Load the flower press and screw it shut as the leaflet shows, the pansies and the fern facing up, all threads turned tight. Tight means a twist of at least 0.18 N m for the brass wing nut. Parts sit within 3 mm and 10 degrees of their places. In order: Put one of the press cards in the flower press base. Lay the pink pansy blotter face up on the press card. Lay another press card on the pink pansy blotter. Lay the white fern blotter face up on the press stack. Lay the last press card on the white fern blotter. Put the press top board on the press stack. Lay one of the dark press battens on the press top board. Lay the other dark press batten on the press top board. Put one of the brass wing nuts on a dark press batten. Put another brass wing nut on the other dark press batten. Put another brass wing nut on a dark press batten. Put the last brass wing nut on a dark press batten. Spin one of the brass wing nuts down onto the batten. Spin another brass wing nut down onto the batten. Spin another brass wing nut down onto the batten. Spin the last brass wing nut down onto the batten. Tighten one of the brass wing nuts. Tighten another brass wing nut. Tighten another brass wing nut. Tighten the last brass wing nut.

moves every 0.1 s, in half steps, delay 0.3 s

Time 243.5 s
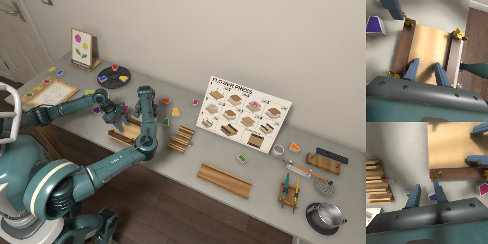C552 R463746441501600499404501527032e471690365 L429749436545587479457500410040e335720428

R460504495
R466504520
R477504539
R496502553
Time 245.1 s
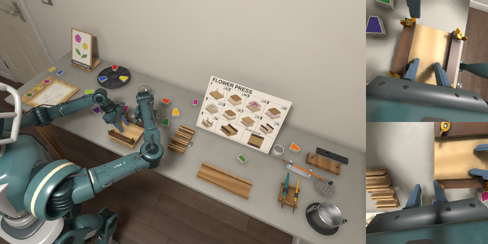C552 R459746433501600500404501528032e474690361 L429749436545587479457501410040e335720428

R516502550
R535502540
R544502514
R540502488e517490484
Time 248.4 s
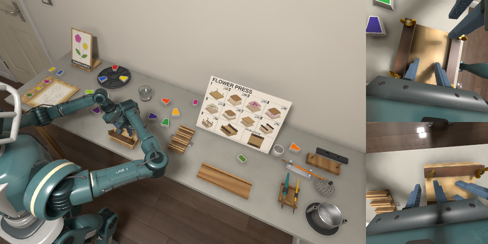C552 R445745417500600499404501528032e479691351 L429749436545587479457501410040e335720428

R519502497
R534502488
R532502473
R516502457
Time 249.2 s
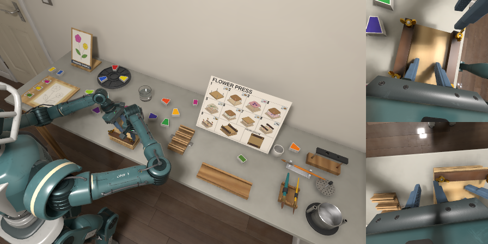C552 R449745409500600500404500528032e482690342 L429749436545587479457501410040e335720428

R469502531
R483502547
R509502552
R531500548
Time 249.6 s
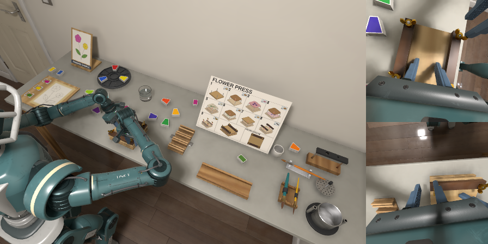C552 R442746409501600499404501528031e481691346 L429749436545587479457501410040e335720428

R541500524
R542502499
R533502471
R516502455 L498520501
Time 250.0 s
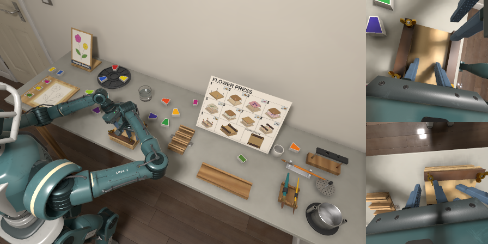C552 R446746417500600499404500527032e479691350 L429749436545587479457501410040e335720428

R492502452e513494466
R475502460e507494481
R463502482e499498504
R461502506
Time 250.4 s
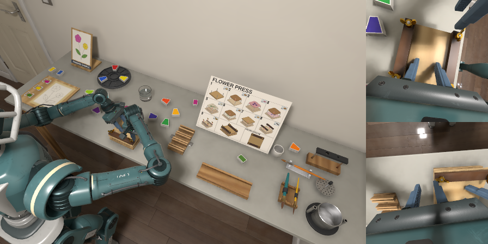C552 R449746409500600499404500528032e482691343 L429749436545587479457501410040e335720428

R471502532
R485502548
R509502552
R531500548
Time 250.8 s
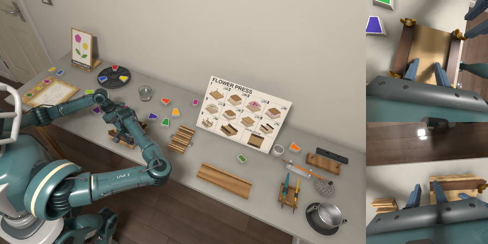C552 R442746409501600499404501528031e481691346 L429749436545587479457501410040e335720428

R542502522
R541502494
R531502469
R514502454
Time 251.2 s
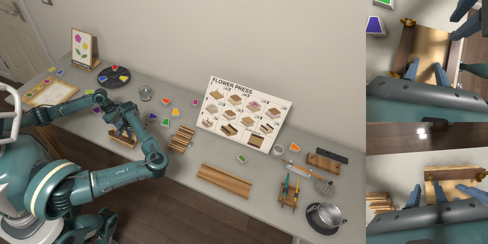C552 R446746417500600499404500527032e479691350 L429749436545587479457501410040e335720428

R490502452
R473502462
R463502484
R461504508
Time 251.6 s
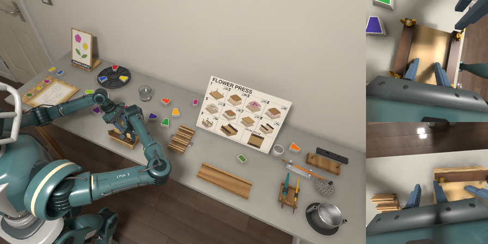C552 R449746409500600500404500528032e482691342 L429749436545587479457501410040e335720428

R472504534
R487504548
R511502553
R531500546
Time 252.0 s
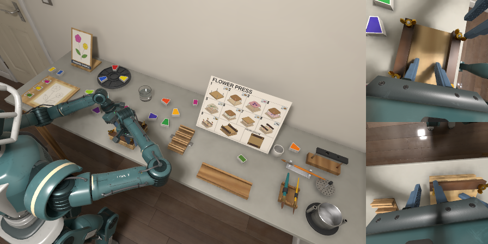C552 R442746409501600499404501528031e481692346 L429749436545587479457501410040e335720428

R542500520
R541502492e513488475
R531502469
R512502454
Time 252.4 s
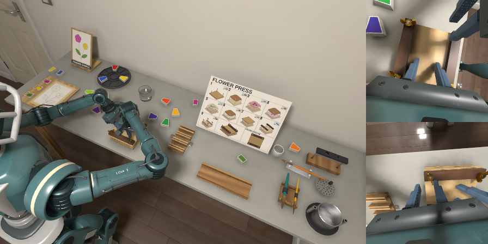C552 R446746417500600499404500527032e479692350 L429749436545587479457501410040e335720428

R488502451
R473502462
R462502488
R461502512
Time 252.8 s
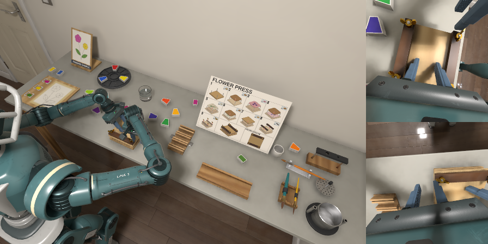C552 R449746409500600499404500528032e483690342 L429749436545587479457501410040e335720428

R474502534
R489502549
R513502551
R531500546
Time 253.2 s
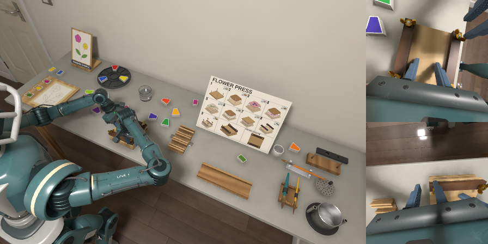C552 R442746409500600499404501528031e481691346 L429749436545587479457501410040e335720428

R526500526
hold
R505502503
hold
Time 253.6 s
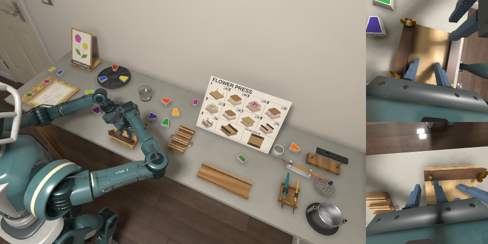C552 R445746417500600499404500527032e479691351 L429749436545587479457501410040e335720428

R504500501 L498518501
R501484502500504500500 L498502501
R499466504499510502508 L497482503499496504492
R501448502495530509500 L497460510498482508500
R506442502491554516500 L497442518496462514500
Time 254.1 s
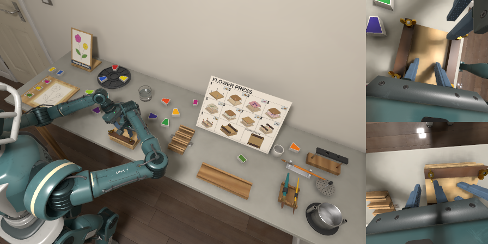C552 R445745418500600499404500528032e479691351 L429749436545587479457500410040e335720428

R507450506490574522500 L488452530493440519500
R503464511489584526500e503490495 L479466540489424524500
R496478515489586526500 L476478543489416526500
R490490520489588526500 L483482539488412528500
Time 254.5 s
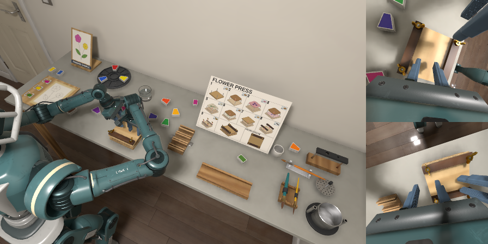C552 R446734419488599497420493560040e479688351 L428739440541590487481494402032e337716430

R485504525488588528500 L491488535488412528500
R480514530488588528500 L498492531488412528500
R475530533488586528500e501524490 L503496526491412527500
R472544534489584526500e501524488 L509498521491414527500
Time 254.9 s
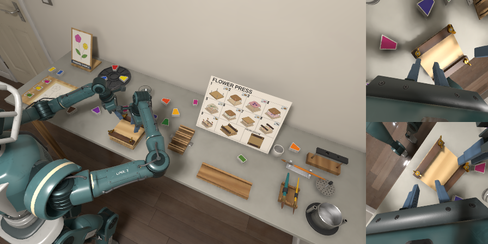C552 R444731423468595502474489596040e480689350 L424736448526596499543488411032e342710430

R478548529490568520500 L512500518491418525500
R484540521494550515500 L513500514492428523500
R491524510497526510500 L509500506494456513500
hold
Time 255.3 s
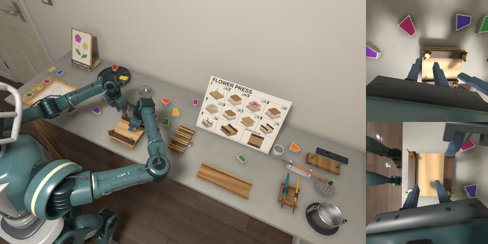C552 R439739429458589517532497595040e480694347 L426735453506600501589495454032e355701426

R500500500500502500500 L499502502500498500500
hold
hold
hold
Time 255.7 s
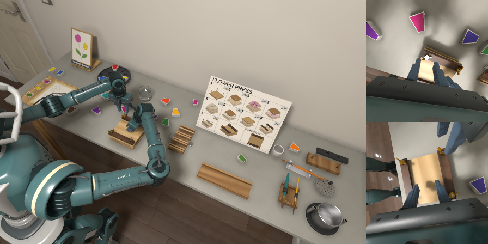C552 R438742431456587521544500590040e480696346 L427735454500600499596500473032e360695423

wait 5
R498500499
hold
hold
hold
R500512500 L488508491502500499500e479520517
R500524500 L476518481e456542523
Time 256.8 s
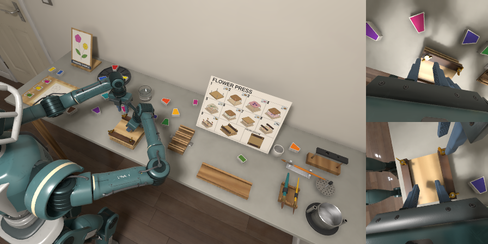C552 R438742431456587521544500590040e480696346 L427735454500600499596500473032e360695423

R498538499 L469532477502500499500e453552522
R498540501 L474536481502500499500
R500536500 L485532488
R500528500 L495522495
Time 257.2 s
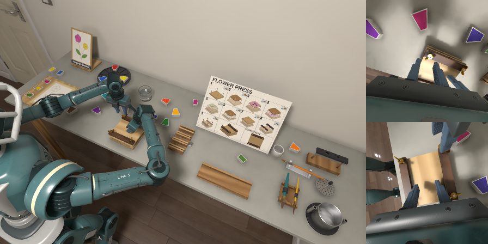C552 R438747431456587521544500590040e479698346 L423739451501600501596499473032e353702426

R500520500
R500520500 L499504502
hold
hold
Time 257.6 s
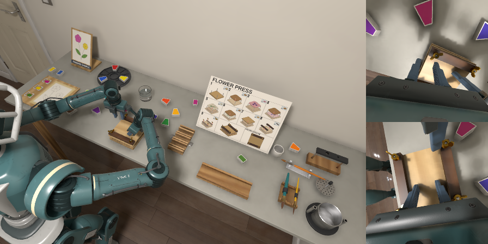C552 R438751431456587522544500590040e479700346 L421743449502600502596499473032e350707427

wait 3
L503500503
hold
hold
L501502502
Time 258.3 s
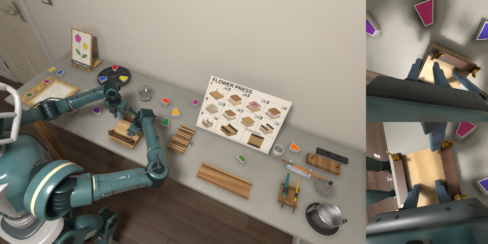C552 R438751431456587522544500590040e479700346 L421744449501600502596499473032e350706427

hold
L499502504
L486502515
L476504529
L482502543
L499502551
L521500547
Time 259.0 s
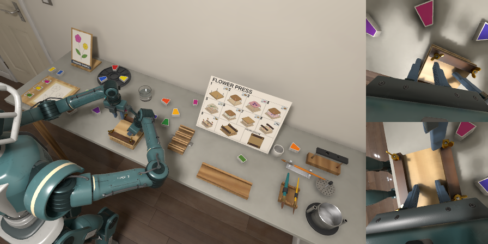C552 R438751431456587522544500590040e479700346 L419744451502600502596499473032e348707428

L536500535
L542500505
L538500483
L524502463
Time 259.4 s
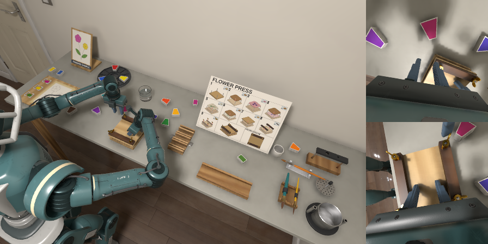C552 R438751431456587522544500590040e479700346 L420744460501600502596499473032e354699427

L507502452
L485504455
L468504465
L460504493
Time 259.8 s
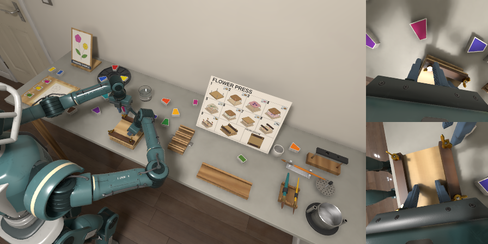C552 R438751431456587522544500590040e479700346 L426743456501600502596499473032e357700424

L462504519
L476504541
L494504552
L520500549
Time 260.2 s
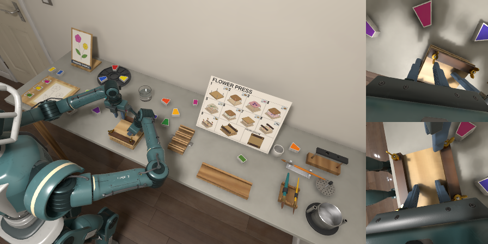C552 R438751431456587522544500590040e479700346 L420744451502600502596499472032e349707428

L536500537
L541500509
L537500487
L526500466
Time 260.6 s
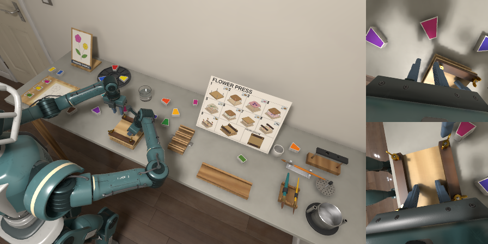C552 R438751431456587522544500590040e479700346 L420744460501600501596499473032e354700427

L511502451
L488504453e463544513
L468506465
L458504493
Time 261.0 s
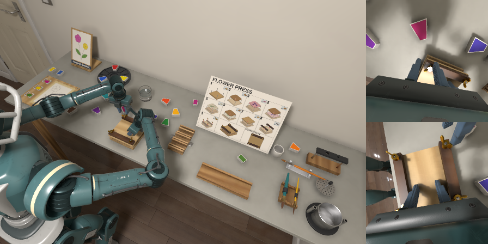C552 R438751431456587522544500590040e479700346 L426744456501600502596499473032e357700424

L462504517
L477504539
L492502552
L515500552
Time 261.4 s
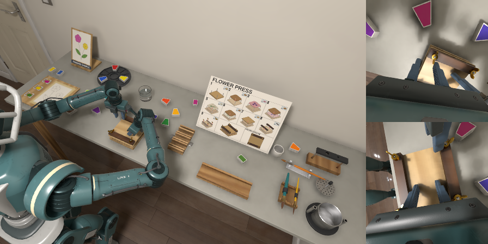C552 R438751431456587522544500590040e479700346 L420744451502600502596499472032e349707428

L533500540
L542500511
L540500488
L528502466
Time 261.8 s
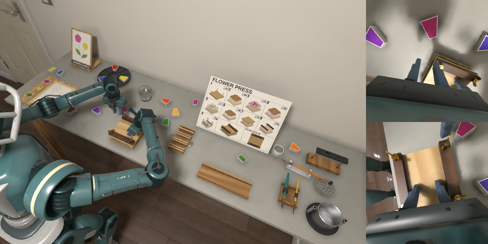C552 R438751431456587522544500590040e479700346 L419744460501600501596499473032e354700427

L511502453
L488504453
L471504463
L459506491
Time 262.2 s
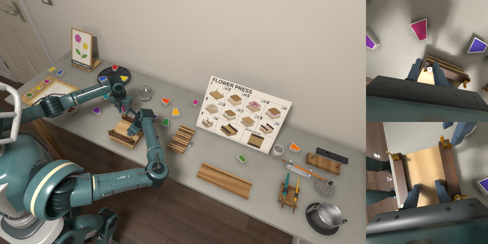C552 R438751431456587522544500590040e479700346 L426744456501600502596499473031e357700424

L461504514
L474504536
L492502552
L515502552
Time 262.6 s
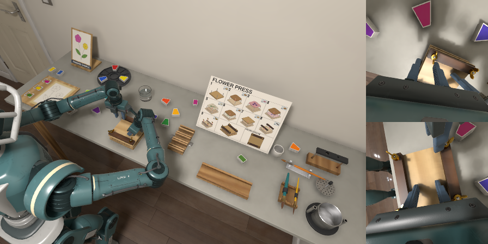C552 R438751431456587522544500590040e479700346 L420744451502600502596499472032e349708427

L532500542
L540500513
L540500490
L530502467
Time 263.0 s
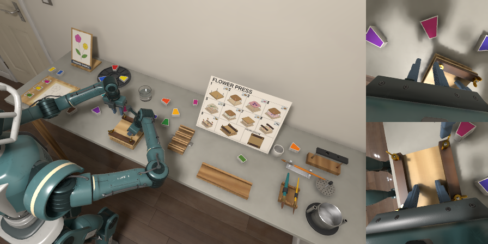C552 R438751431456587522544500590040e479700346 L419744460501600502596499473032e354700427

L512502454
L490504452
L475504460e457546515
L477504479e467528514
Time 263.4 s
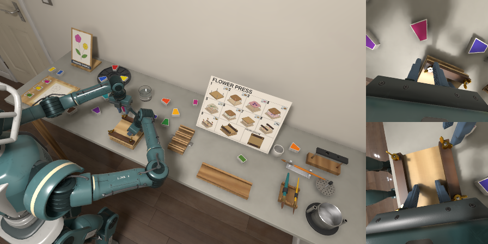C552 R438751431456587522544500590040e479700346 L426744457501600502596500473031e357700424

hold
hold
hold
L501486498
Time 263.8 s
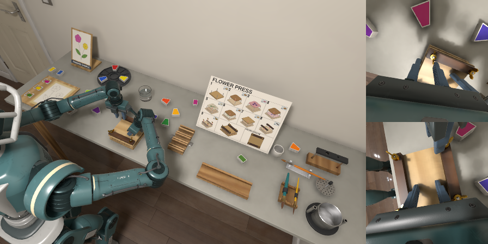C552 R438751431456587522544500590040e479700346 L422744450502600502596499473032e351706426

L501472488
L489470464e477500515
L470484436e453508529
L453498419500500500500e439512533
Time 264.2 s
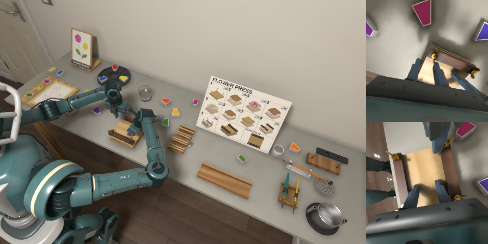C552 R438751431456587522544500590040e479700346 L422742449502600502596499473032e352706426

L450506410e442506532
L452514417e449500528
L460520431e461496521
L476524458e476496512
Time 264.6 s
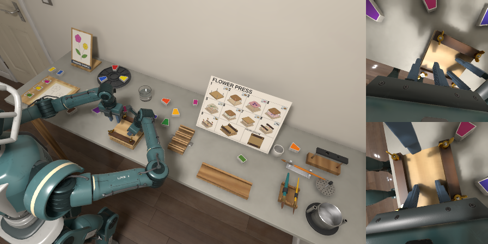C552 R438751431456587522544500590040e479700346 L415739435502600503596499472032e341707433

L492524483e488496507
L499516498e495498503
Le498500501
L501502502
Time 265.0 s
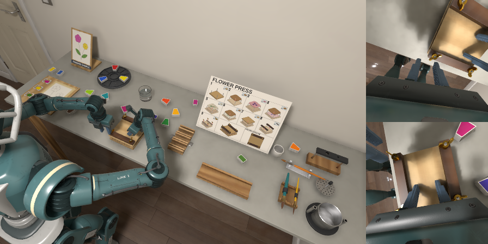C552 R438751431456587522544500590040e479700346 L407743423502600503596499472032e335706436

hold
L499502504
L488502515e482488512
L478502529e470476521
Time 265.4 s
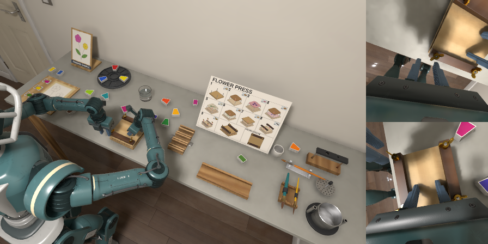C552 R438751431456587522544500590040e479700346 L407744423502600502596499473032e335706436

L484502545e474476518
L501502552
L522502547
L537500533
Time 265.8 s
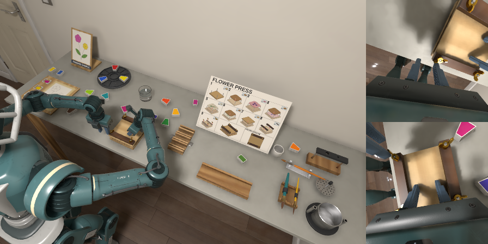C552 R438751431456587522544500590040e479700346 L404744427502600502596499472032e331703439

L542500505
L536500481
L521502462
L503504451
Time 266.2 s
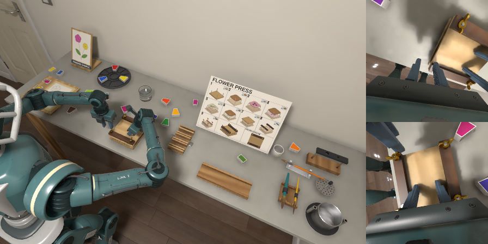C552 R438751431456587522544500590040e479700346 L410744433501600502596499472031e336701438

L481504456
L465504468
L459504497
L465504522
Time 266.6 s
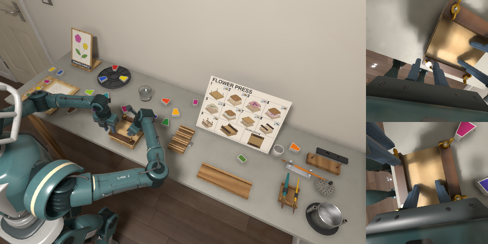C552 R438751431456587522544500590040e479700346 L411744425502600502596499472032e338703436

L480502542
L498502553
L520500549
L536500537
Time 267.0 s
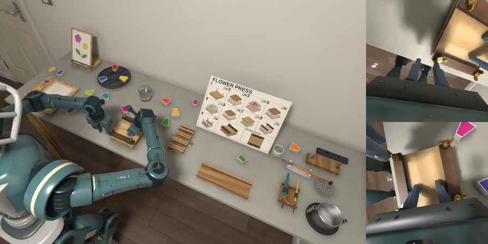C552 R438751431456587522544500590040e479700346 L404745427502600502596499472032e331704438

L542500507
L537500485e534490488
L524502463e523496492
L507502452
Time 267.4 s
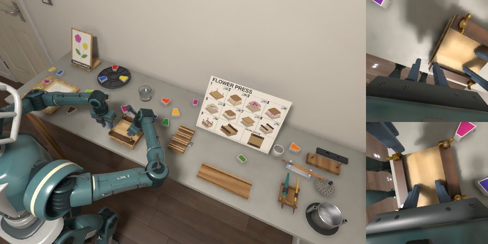C552 R438751431456587522544500590040e479700346 L410744433501600502596499472031e335702437

L483504454
L468504466
L460504493
L464502517
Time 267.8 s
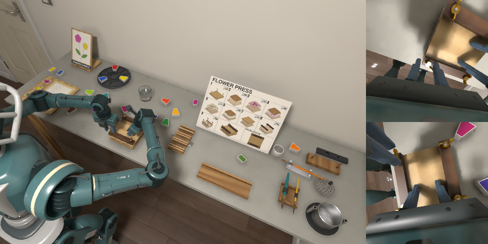C552 R438751431456587522544500590040e479700346 L411744425502600502596499472032e338702436

L477502539
L494502552
L517502552
L535500540
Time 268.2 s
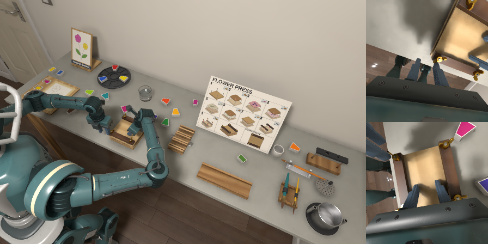C552 R438751431456587522544500590040e479700346 L405745427502600502596498472032e331704439

L542500511
L539500488
L526502466
L509502453
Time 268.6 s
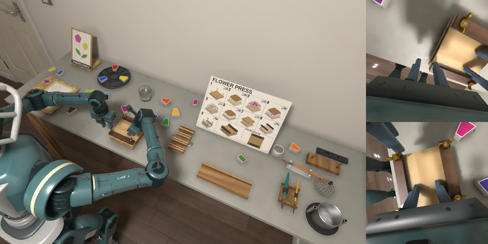C552 R438751431456587522544500590040e479700346 L410745433501600502596499472031e335702438

L485504455
L468504465e475508508
L461504492
L463502515
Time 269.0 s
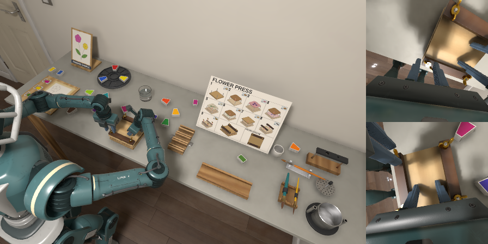C552 R438751431456587522544500590040e479700346 L412745425502600502596499472032e338703436

L476502537
L492502552
L515502552
L532500542
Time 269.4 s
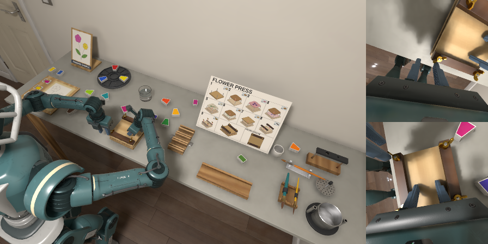C552 R438751431456587522544500590040e479700346 L405745426502600502596499472032e331704438

L542500513
L540500490
L527502468
L511502453
